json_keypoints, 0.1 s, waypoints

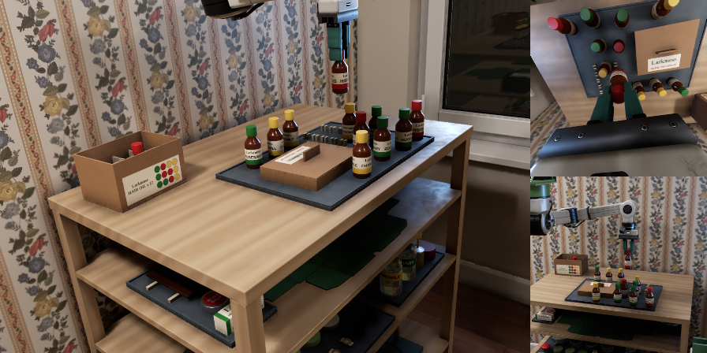R 690 -308 235, 0 0 -100, -8 100 0, 23. Base. Camera 50 644 412, 64 -67 -38, -74 -66 -8
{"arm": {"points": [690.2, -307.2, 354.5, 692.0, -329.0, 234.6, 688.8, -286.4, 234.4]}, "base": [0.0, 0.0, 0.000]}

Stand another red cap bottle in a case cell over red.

{"arm": {"points": [761.5, -176.8, 354.5, 762.2, -187.1, 234.5, 760.6, -167.1, 234.5]}, "base": [0.4, -0.1, 0.000]}
